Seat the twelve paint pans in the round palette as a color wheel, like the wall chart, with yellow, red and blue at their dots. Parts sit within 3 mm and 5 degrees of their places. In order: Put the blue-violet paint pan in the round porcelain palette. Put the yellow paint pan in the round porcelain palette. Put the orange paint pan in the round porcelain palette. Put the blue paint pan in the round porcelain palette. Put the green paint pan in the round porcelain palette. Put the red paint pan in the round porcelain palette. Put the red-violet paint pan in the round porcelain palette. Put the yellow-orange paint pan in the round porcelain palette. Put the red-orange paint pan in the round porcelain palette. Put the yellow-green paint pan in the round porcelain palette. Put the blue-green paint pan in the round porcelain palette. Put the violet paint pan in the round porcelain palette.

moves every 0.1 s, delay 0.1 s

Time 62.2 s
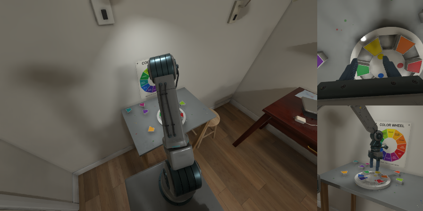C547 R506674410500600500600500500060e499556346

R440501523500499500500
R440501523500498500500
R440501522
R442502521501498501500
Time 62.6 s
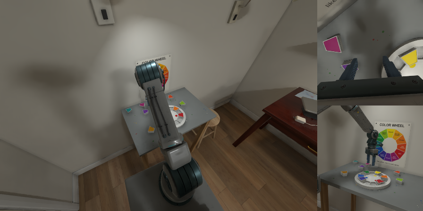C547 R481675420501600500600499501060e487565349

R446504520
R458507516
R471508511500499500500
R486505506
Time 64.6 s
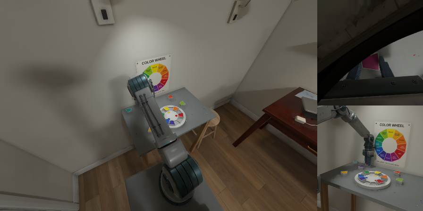C547 R462685427500600501600500503040e478580354

hold
R500500500500500500504
hold
hold
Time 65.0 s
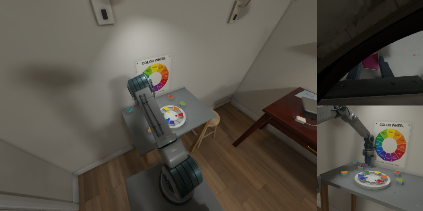C547 R462685427500600501600500503040e478580354

hold
hold
R500491500
R502482500500501500500
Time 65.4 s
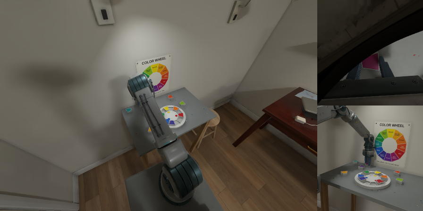C547 R462684427501600501600499503040e478579353

R510475496500502500500
R520475490500504500500
R535479482500507500500
R546486476500510500500
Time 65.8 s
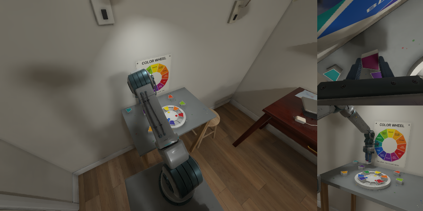C547 R470674423500600501600500498040e482569349

R554494472500512500500
R557498471499512500500
R559499470499512500500
R558499470500512500500e521480490
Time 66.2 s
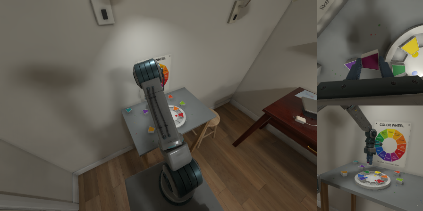C547 R493673411500600501598500481040e492557344

R558499470500512499500
R558500470499512499500
R558500471499512500500
R558500471500513500500
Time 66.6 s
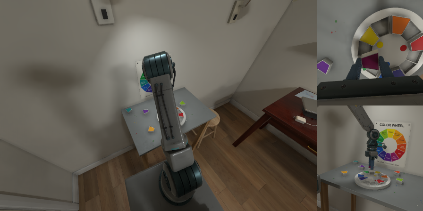C547 R517673399500600501593500464040e501549341

R556501471500512500500
R551504473500511500500
R540507479500508500500
R528508486499506499500
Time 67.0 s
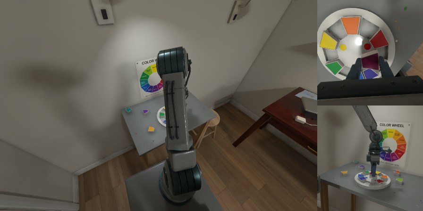C547 R538674388500600501587501450040e513546340

R514505493
R505502498500501500500
hold
hold
